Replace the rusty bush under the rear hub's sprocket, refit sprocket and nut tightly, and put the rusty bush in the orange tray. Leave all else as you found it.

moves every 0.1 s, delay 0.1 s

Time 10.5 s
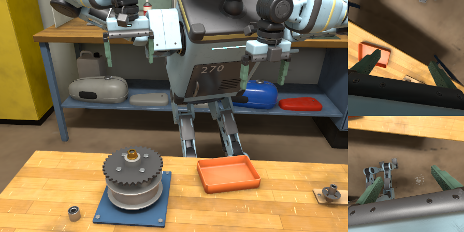C530 R467574458499600500403499475110e412535510 L563586447501600499597500525110e634544476

hold
B502498497
B506494489
B512487479
B519481468
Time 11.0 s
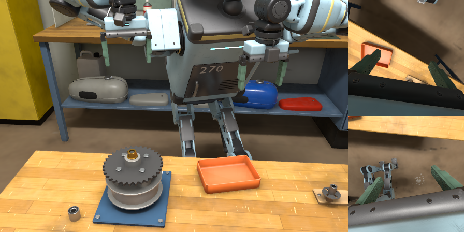C530 R464574458499600500403499477110e411535510 L560586445500600499597500523110e632544474

B524475460
B528470452
B530467447
B532466443
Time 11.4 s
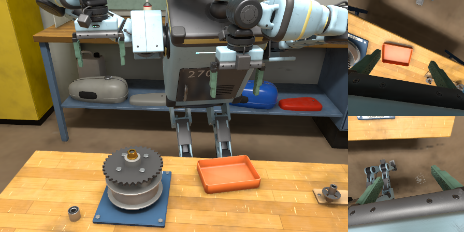C530 R443574455499600500400499490110e398535514 L537586430500600499600500510110e614544452

B533465442
B533464443
B531465445
B528469449
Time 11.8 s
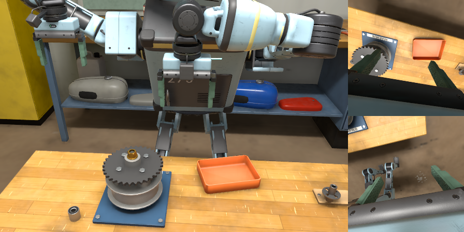C530 R414574457499600500400499508110e381535523 L502586415500600499600500492110e583544423

B525473455
B521479464
B516484473
B510490483
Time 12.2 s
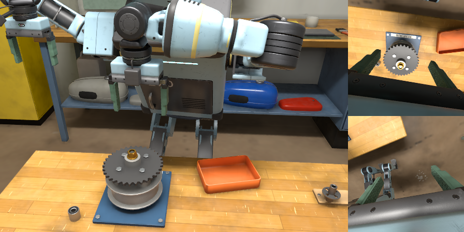C530 R394574461500600501402499521110e369535532 L476586409501600499598499479110e555544405

B504496493
hold
hold
hold
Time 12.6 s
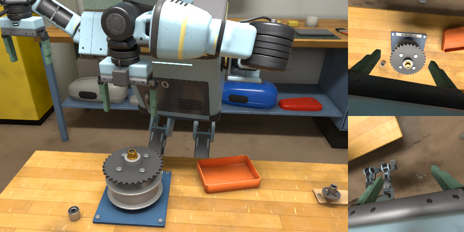C530 R391574463499600501403499523110e367535534 L472586408500600499597500477110e548544401

hold
hold
hold
hold
hold
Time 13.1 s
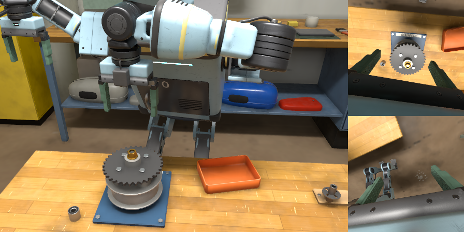C530 R391574462499600501403499523110e367535534 L472586408500600499597500477110e548544401

R499501500
R498502500499501498500
R497502499498502497500
R496503499498503496500
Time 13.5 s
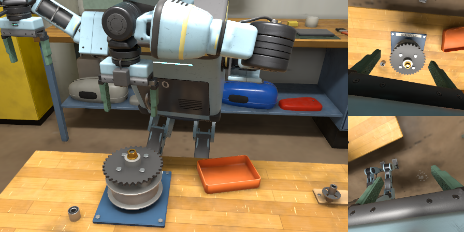C530 R391574462501600500403501524110e366536534 L472586408500600499597500477110e548544401

R496505498498504495500
R496507497498504495500e491520500
R496508496498504494500e490523498
R497509494498504493500e489526497
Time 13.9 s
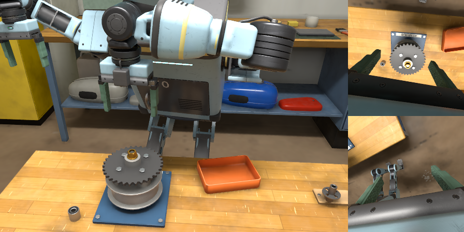C530 R389577461510599496405511530110e362545534 L472586408500600499597500477110e548544401

R498510493498504492500e489529494
R500510490498504492500e489530491
R502511487498503492500e490528486
R504511485499501492500e490528483
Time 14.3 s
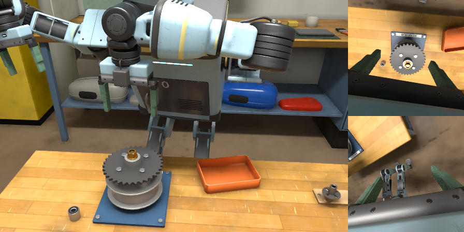C530 R389581458520598492409522535110e359555532 L472586408500600499597500477110e548544401

R507511483499500493500e490528478
R510510480500500494500
R513508479500499495500e493521469
R515508477501497496500e495517466 Le500499501
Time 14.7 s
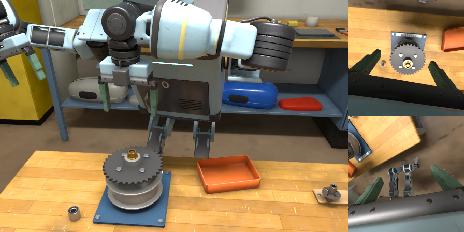C530 R392586449531595491412532535110e355567522 L472586408500600499597500477110e548544401

R518505477501496498500e497512462
R521502474502496500500e498506456
R522501475502496502500e500501460
R521500478502496503500e503497461
